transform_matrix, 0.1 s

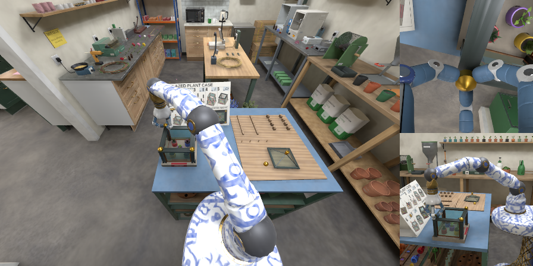R 559 348 1048, 0 0 -100, -96 27 0, 19, tips 0 -18 131, 14 8 132, -16 9 131. Base. Head 0 49. Camera 18 151 1605, 66 0 -75, 0 -100 0
matrix: -0.265 -0.964 -0.003 0.559 -0.964 0.265 0.005 0.348 -0.004 0.004 -1.000 1.048; gripper: 0.019; thumb: 0.000 -0.018 0.131; index: 0.014 0.008 0.132; middle: -0.016 0.009 0.131
base: 0.000 0.000 0.000
head: 0.000 0.849

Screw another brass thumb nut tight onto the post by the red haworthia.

matrix: -0.265 -0.964 -0.004 0.559 -0.964 0.265 0.004 0.347 -0.003 0.005 -1.000 1.044; gripper: 0.004; thumb: 0.000 -0.013 0.129; index: 0.006 0.004 0.127; middle: -0.007 0.004 0.127
head: -0.002 0.849
